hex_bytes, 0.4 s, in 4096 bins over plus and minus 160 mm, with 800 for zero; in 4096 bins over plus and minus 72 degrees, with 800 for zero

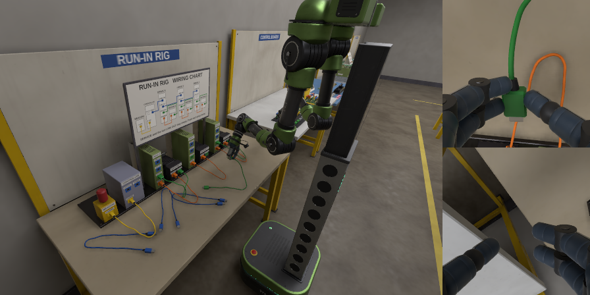R 487 600 1532, -37 91 18, -85 -26 -46, 30, tips 0 -24 146, 12 23 146, -12 23 147. L 97 715 1129, -12 99 5, -54 -2 -84, 13, tips 0 15 144, 12 -12 145, -12 -17 147. Base. Camera 843, 2 50 87, 100 -5 0

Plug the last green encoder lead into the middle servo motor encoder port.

8007FB800800800800C3580080080080080080080080080084073581281080082EFFF800800800800800800800800800800800800
